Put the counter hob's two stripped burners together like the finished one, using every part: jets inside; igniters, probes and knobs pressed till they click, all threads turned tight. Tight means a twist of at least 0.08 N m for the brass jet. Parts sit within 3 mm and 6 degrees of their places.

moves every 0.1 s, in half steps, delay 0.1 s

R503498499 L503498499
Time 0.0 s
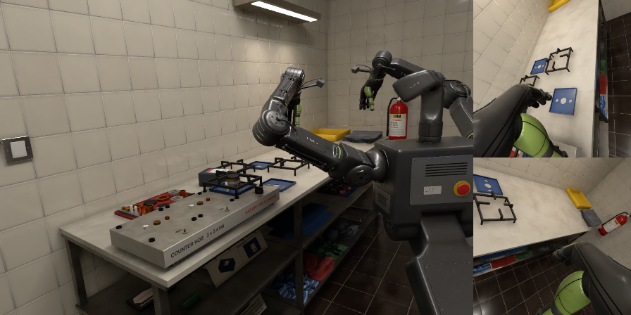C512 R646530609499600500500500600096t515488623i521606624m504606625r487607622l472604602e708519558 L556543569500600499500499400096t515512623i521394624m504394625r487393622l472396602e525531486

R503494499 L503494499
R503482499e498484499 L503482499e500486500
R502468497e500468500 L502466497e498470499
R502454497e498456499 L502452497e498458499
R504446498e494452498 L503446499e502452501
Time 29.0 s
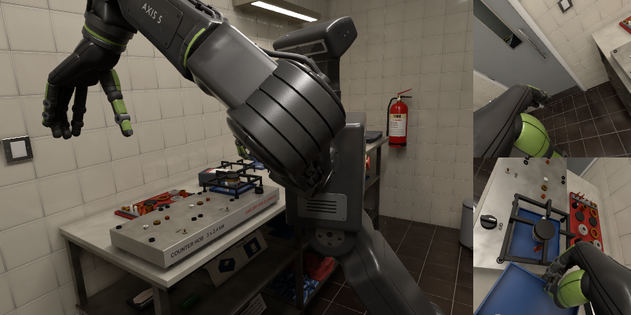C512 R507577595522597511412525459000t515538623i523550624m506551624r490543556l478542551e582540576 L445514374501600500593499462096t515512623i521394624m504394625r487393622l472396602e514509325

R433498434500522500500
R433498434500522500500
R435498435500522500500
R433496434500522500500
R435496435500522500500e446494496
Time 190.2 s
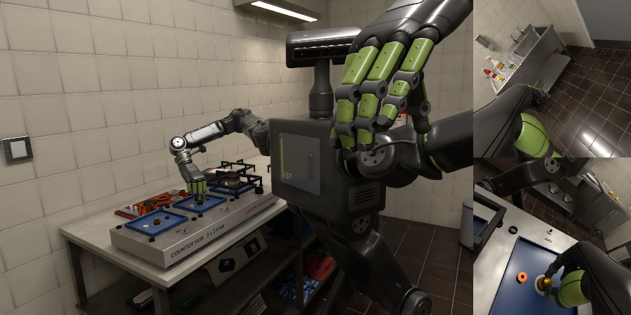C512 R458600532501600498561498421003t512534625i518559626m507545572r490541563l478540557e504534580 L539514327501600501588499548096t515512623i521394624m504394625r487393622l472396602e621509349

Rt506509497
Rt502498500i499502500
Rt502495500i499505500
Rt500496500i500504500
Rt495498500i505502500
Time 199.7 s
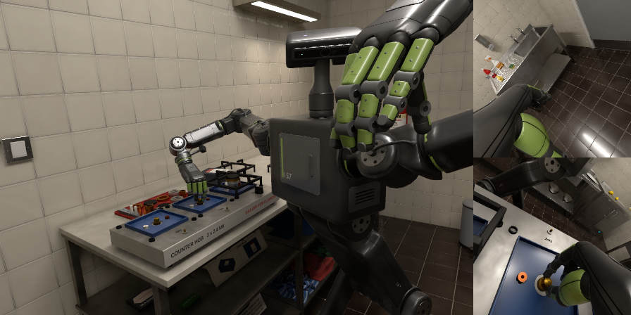C512 R458600532501600498561498421001t509536624i522558625m507545572r490541563l478540557e504534580 L539514327501600501588499548096t515512623i521394624m504394625r487393622l472396602e621509349

Rt509507498i496493498
Ri497492498
Rt508508498
Rt506497500i498502500
Rt506495500i499505499
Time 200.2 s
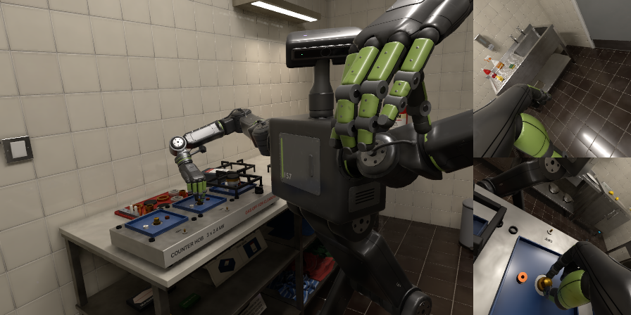C512 R458600532501600498561498421003t512534624i517559626m507545572r490541563l478540557e504534580 L539514327501600501588499548096t515512623i521394624m504394625r487393622l472396602e621509349

Rt503495500
Rt495498500i504502500
Rt489502500i509498500
Rt487505500i511495500
Rt492507500i508494500
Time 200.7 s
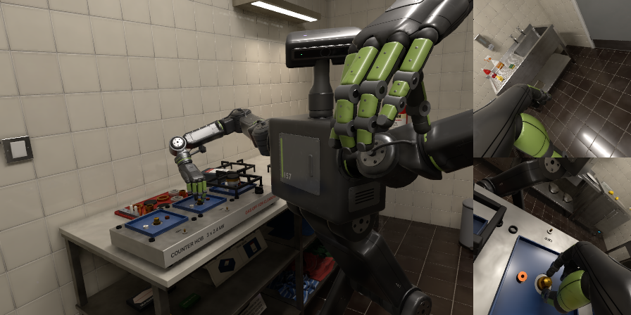C512 R458600532501600498561498421008t508530625i523562625m507545572r490541563l478540557e504534580 L539514327501600501588499548096t515512623i521394624m504394625r487393622l472396602e621509349

Rt498507499i502493499
Rt505509499i497492498
Rt507509499i495491498
Rt508505500i496493498
Ri496493498
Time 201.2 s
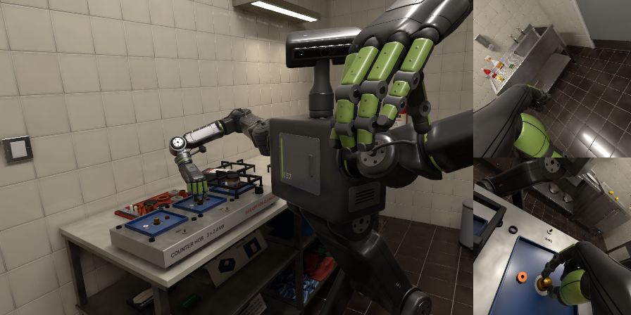C512 R458600532501600498561498421000t505538624i526557626m507545572r490541563l478540557e504534580 L539514327501600501588499548096t515512623i521394624m504394625r487393622l472396602e621509349

Rt508504499i496494497
Rt509504499i496494497
Rt510504498i496494497
Rt510504498i495493497
Rt511504498
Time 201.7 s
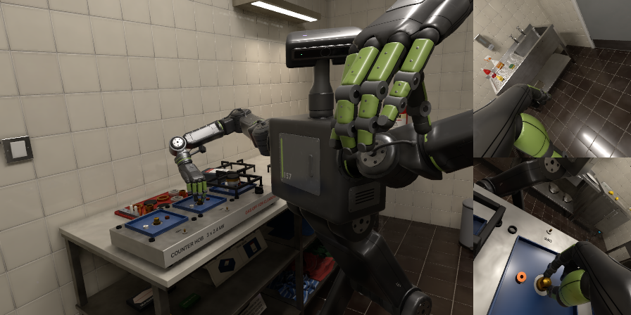C512 R458600532501600498561498421000t507538623i521558625m507545572r490541563l478540557e504534580 L539514327501600501588499548096t515512623i521394624m504394625r487393622l472396602e621509349

Rt511505499i497493498
hold
R500498504500500500500t509504499i499494498
Rt509498500i499499499
Rt509493501i499505500
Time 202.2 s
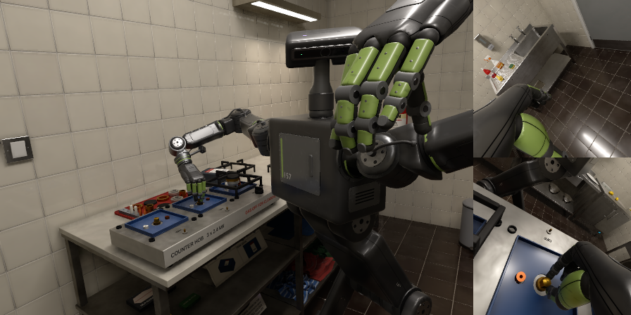C512 R458600532501600498562498421001t508536623i516559625m507545572r490541563l478540557e504534580 L539514327501600501588499548096t515512623i521394624m504394625r487393622l472396602e621509349

Rt508493501i499505500
hold
hold
Rt499499500
Rt499500500
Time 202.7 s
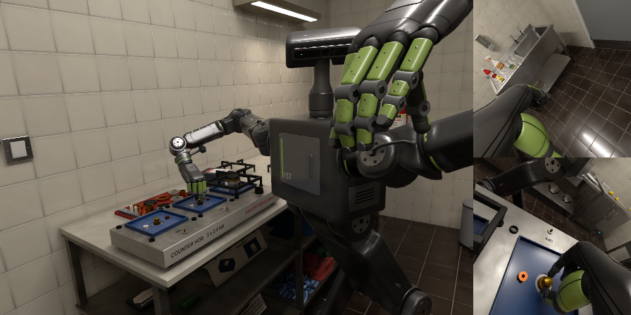C512 R458600533501600498561498421010t516529624i515564625m507545572r490541563l478540557e504534580 L539514327501600501588499547096t515512623i521394624m504394625r487393622l472396602e621509349

Rm500500501
Rm499499502r500500502l500500501
Rm499499502r500499503
R501498498500498500500r499500502
R501498498500492500500r500499501l501499502
R498498499502486501500l501499501
R500498500502480501500
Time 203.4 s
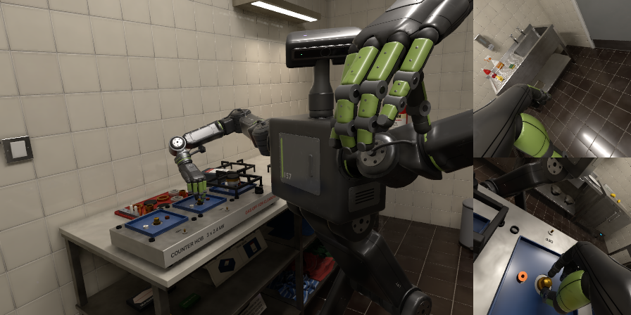C512 R458600532501600498564498423010t515529624i515564625m506544574r490540566l479540559e503534580 L539514327501600501588499548096t515512623i521394624m504394625r487393622l472396602e621509349

R501498498502478501500
R501500498502482501500
R500500500503488499500
hold
R500498500500498500500
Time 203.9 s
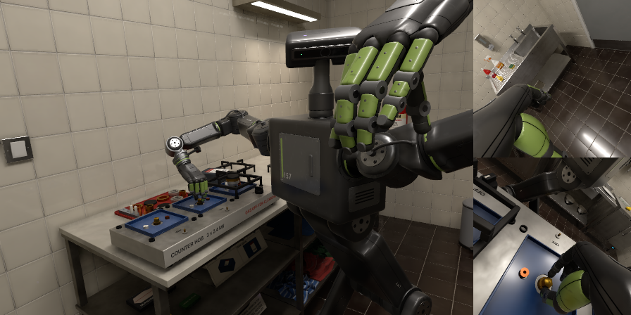C512 R458600533501600500575500434010t515529624i515564625m506544574r490540566l479539559e500535579 L539514327501600501588499548096t515512623i521394624m504394625r487393622l472396602e621509349

hold
hold
Rt500504500i501495500
hold
Ri500495500
Rt500503500i499500500
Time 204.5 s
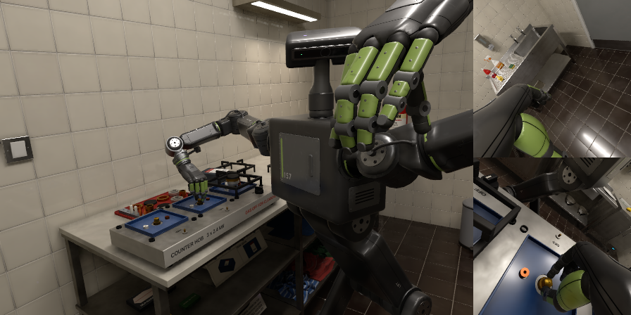C512 R459600533500600500575500434005t516532624i515561626m506544574r490540566l479539559e500535579 L539514327501600501588499548096t515512623i521394624m504394625r487393622l472396602e621509349

Rt500503499i501495498
Rt500511496i502487495m500500498r500500498l500500498
Rt502519493i504479492m500500497r500500497
Rt502520492i504478491m500500497l501500497
R498498499m500500497r500500497
Rm500500497r500500497l501501498
Rt501519493m500500497l500500498
Rm500500497r500500497l500500498
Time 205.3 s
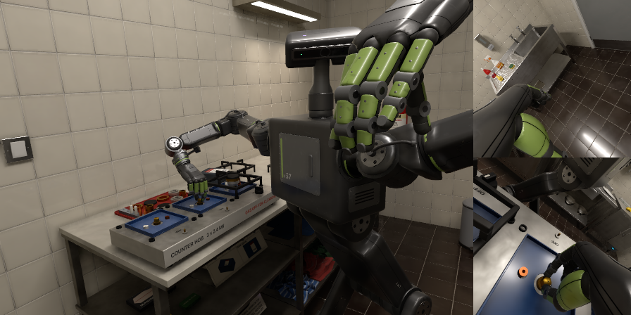C512 R458600532500600500575500434001t514535623i523558625m506544569r491540561l479540555e500535579 L539514327501600501588499548096t515512623i521394624m504394625r487393622l472396602e621509349

Rt506519493m500500497l500500498
R500498500500504500500t508519493m500500497r499500497l500501498
R500498500500520500500
R500498500500536500500t509519493i497480490m500501497r500501498l500501498
R502498501500544500500
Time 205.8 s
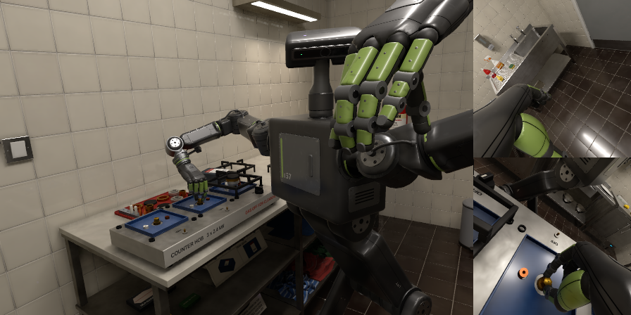C512 R458600532500600500571500430001t513535623i523557625m506544565r490540558l479541552e501534579 L539514327501600501588499548096t515512623i521394624m504394625r487393622l472396602e621509349

R502498501500544500500t510520493l500501499
R500498500500540500500i499480491r499502499
R500498500500536500500
R498498499500526500500t511521492i501481492
R498500499500498500500
